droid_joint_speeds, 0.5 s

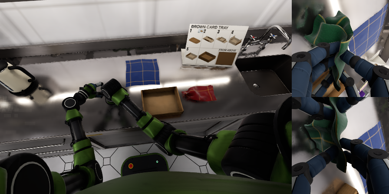R joints -41 18 90 6 -95 55, 560 131 118, 70 3 -71, 68 -31 66, 0, tips 0 -10 146, 12 6 148, -12 7 148. L joints 16 -2 100 75 -55 116, 589 191 118, 47 -50 -73, 68 -32 66, 0, tips 0 7 143, 12 -6 146, -12 -7 146. Torso joints 760. Base. Camera 99 -8 847, 48 -7 -88, -15 -99 0

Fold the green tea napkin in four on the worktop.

[-0.21, -0.13, -0.03, -0.27, 0.25, 0.15, 1.00, 0.000, 0.000, 0.000, 0.000, 0.000, 0.000, 0.000, 0.000, 0.000, 0.17, -0.14, -0.13, 0.47, -0.13, -0.54, 1.00, 0.000, 0.000, 0.000, 0.000, 0.000, 0.000, 0.000, 0.000, 0.000, 0.000, 0.000, 0.000, 0.000]
